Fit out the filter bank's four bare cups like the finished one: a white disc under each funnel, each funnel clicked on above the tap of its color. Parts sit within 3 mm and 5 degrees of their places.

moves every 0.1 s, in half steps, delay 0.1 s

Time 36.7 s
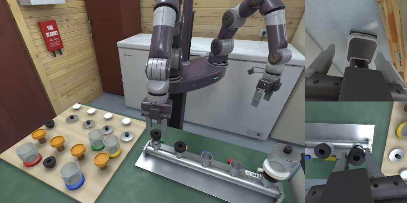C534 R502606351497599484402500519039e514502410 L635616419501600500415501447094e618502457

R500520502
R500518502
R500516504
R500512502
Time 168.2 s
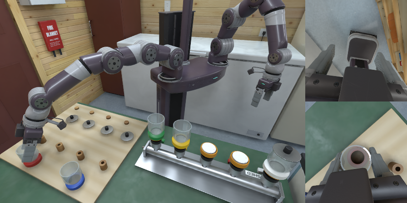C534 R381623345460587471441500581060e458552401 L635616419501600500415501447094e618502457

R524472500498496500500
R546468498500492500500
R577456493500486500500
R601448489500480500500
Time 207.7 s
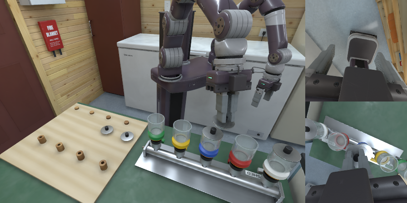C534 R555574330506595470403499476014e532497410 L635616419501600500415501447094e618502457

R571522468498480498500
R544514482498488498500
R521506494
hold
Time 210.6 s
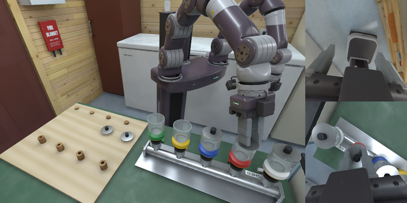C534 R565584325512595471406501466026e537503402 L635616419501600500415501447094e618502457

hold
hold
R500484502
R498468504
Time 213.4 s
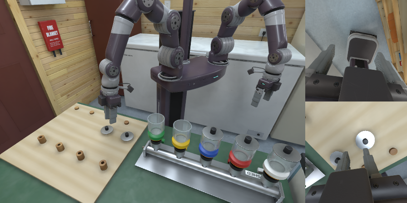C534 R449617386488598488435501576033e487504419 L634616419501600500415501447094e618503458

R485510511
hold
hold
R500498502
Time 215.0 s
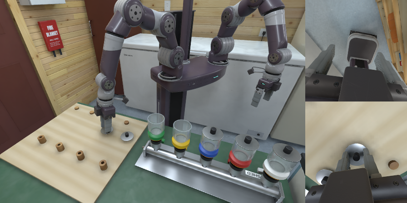C534 R443630387486598489439500580033e479513414 L635616419501600500415501447094e618503458

R502498502498500500467
hold
R500500502500500500500
hold
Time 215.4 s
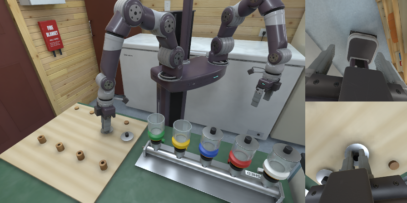C534 R443630387486598489439500580014e479513414 L635616419501600500415501447094e618503458

hold
hold
R502484502
R506466499500498500500
R521438490500492500500
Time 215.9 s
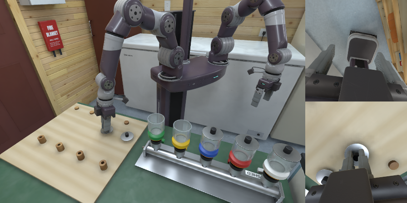C534 R443628387486598489439500579014e480511415 L634616419501600500415501447094e618503458

R540416477500486500500
R559402467500480500500
R570398460500474498500
R578398457502470498500
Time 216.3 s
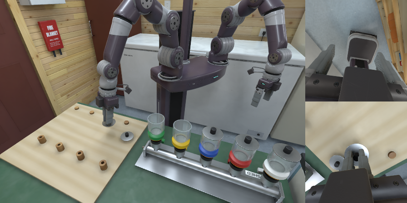C534 R453611381486598487431500572014e494499420 L635616419501600500415501447094e618503458

R582402453502470496500
R589408451500470496500
R593414450500468496500
R599422448500466498500
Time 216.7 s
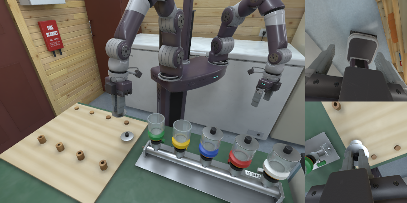C534 R468593372490599486418499557014e505493424 L635616419501600500415501447094e618503457

R605432447500464498500
R611448443500464498500
R615462442500464496500
R620482440500462496500
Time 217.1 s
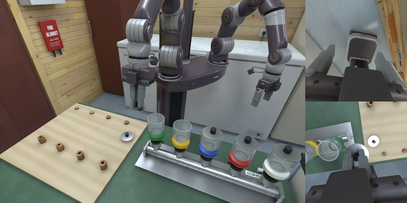C534 R489579361493599485406499535014e514489426 L635616419501600500415501447094e618503457

R620496440500460498500
R611504445500464498500
R594506454500470496500
R567504468498478498500
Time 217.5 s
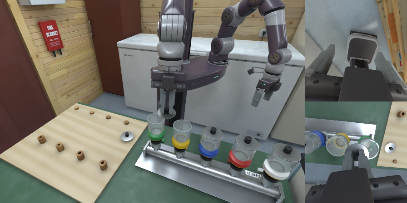C534 R516578347498599485400499507014e520492417 L635616419501600500415501447094e618503458

R540500481498488498500
R517498493498494498500
hold
hold
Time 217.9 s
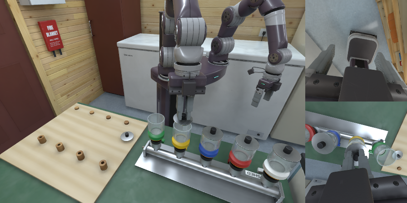C534 R523578343500599485400500498014e522493415 L635616419501600500415501447094e618503458

hold
R502510502498500500500
R500520504496500500500
R500522504
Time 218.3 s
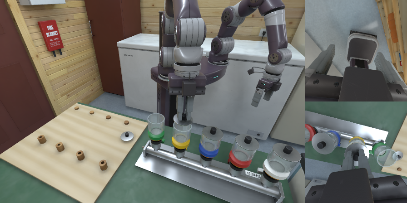C534 R523580343500599484400500498014e522493414 L635616419501600500415501447094e618503458

R500518504
R500516502
R500512502
hold
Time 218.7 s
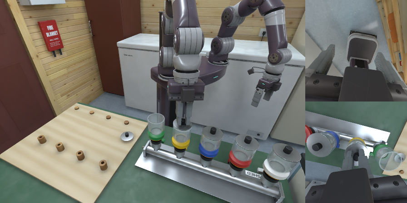C534 R523584343500599483400500498014e522494413 L635616419501600500415501447094e618503458

hold
R500500502500500500512
hold
hold
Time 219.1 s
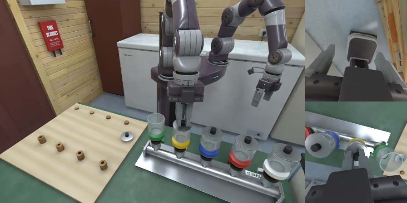C534 R523585343500599483400500498026e522494413 L635616419501600500415501447094e618503458

hold
hold
hold
R500484502
R498468504500502500500
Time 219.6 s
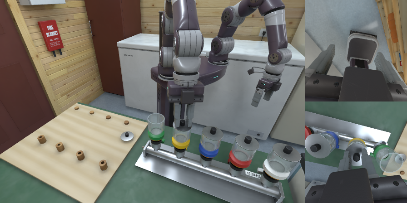C534 R523585343500599483400500498026e522494413 L635616419501600500415501447094e618503458

R485454513500506500500
R464448523500510500507
R434454540502520500500
R409468558504530498500
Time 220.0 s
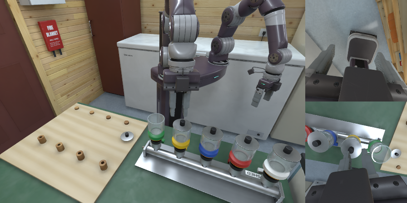C534 R515574347499599483400500506026e520490420 L635616419501600500415501447094e618503458

R396498569506534499500
R393526571506536501500
R402556566506534501500
R414578561506530501500
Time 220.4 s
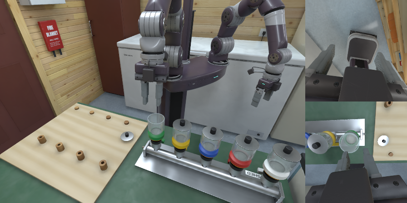C534 R494579361498599487405502531033e514489426 L635616419501600500415501447094e618503457

R425594554504528502500
R433604550504526502500
R440610545504524500500
R444610539504522500500
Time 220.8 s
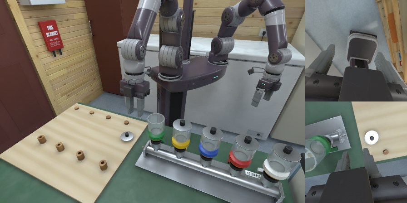C534 R481598370496599490411501546033e509493422 L635616419501600500415501447094e618503458

R451602536502520502500
R457588530502518502500
R470560521500512502500
R485534515500506502500
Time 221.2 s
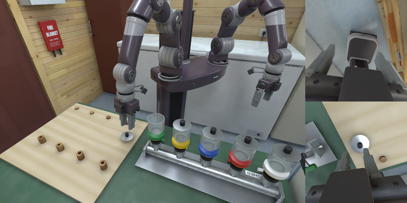C534 R471618376496600493419501558033e497502413 L635616419501600500415501447094e618503458

R493514507
hold
hold
hold
R500508502
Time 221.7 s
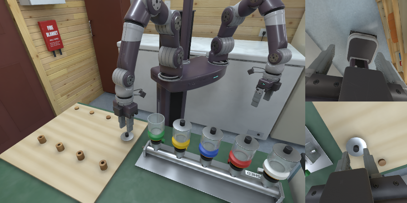C534 R470621377494600493420500559033e495505411 L635616419501600500415501447094e618503458

R500518502
R500526500
R500530498
R500528500
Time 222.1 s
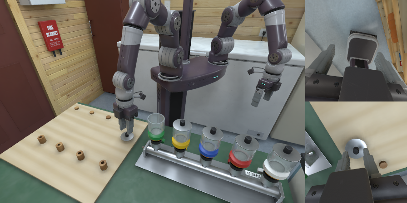C534 R470626377495600493420500559033e493508408 L635616419501600500415501447094e618503458

R498522500
R500514502
R500506502
hold
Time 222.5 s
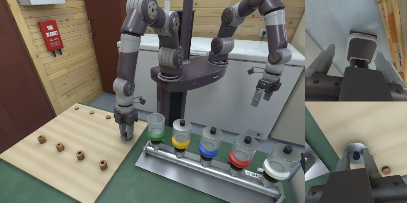C534 R469630377495600493420500559033e491511406 L635616419501600500415501447094e618503458

hold
R502498502500502500467
hold
hold
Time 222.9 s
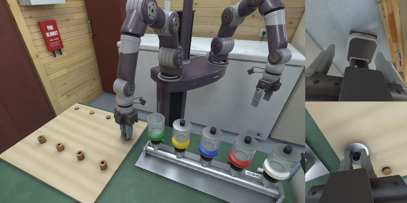C534 R469631377494600493420500560015e491511406 L635616419501600500415501447094e618503458

hold
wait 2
R500482502
R502460500500498500500
R504424498500496500500
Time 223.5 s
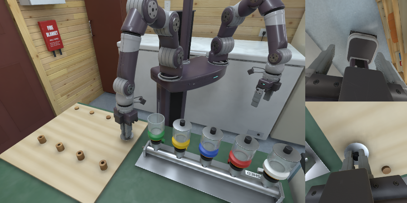C534 R469628376494600493420500560014e491510407 L635616419501600500415501447094e618503458

R510394495500492500500
R521374488500486498500
R532368479500484498500
R545372466500480498500
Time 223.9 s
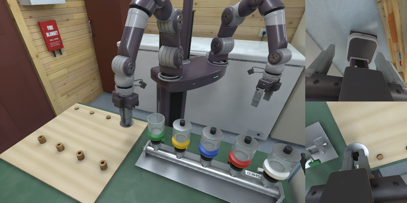C534 R473602374495600492415500553014e503496419 L635616419501600500415501447094e618503457

R560380457502476500500
R577396448502472500500
R587416441500470498500
R592450436498470498500
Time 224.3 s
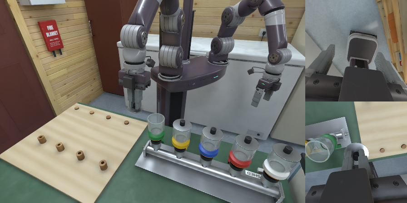C534 R486582364495600492408499538014e511491424 L635616419501600500415501447094e618503457

R586482437500472498500
R562498453500478498500
R536502473498486498500
R517500489
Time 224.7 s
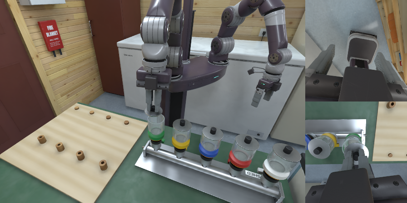C534 R501578353497600492402499521014e515491419 L635616419501600500415501447094e618503458

hold
hold
hold
R500510502
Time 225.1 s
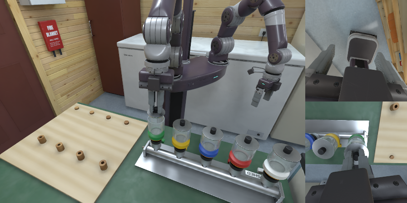C534 R502579352498600491402500520014e516491419 L635616419501600500415501447094e618503458

R500520504502500500500
R500522504
R500518502
R500514504
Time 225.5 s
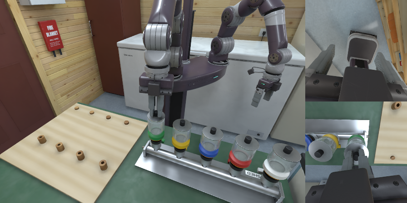C534 R502583352498600492402499520014e515492417 L635616419501600500415501447094e618503458

R500512504
hold
hold
hold
R500500502500500500512
